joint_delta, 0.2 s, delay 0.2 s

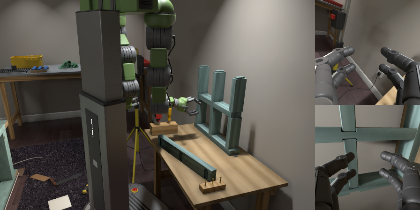R joints -46 -6 17 71 81 78 67, 547 -30 228, 90 -34 -26, -26 5 -96, 46, tips 18 -30 146, 18 31 147, -18 31 147, -18 -31 146. L joints 82 -51 27 82 -93 71 144, 317 376 213, 90 43 -6, 42 -84 33, 46, tips 18 31 147, 18 -31 146, -18 -31 146, -18 31 147. Torso joints 689. Base. Camera -623 -1039 743, 60 73 -31, 77 -64 1

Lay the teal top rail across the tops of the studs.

R497372572643687570298500t500501500i500500500m500500500r500500500 L500495503505498498505501i500500500m500500500r500500500 T498 B500500500
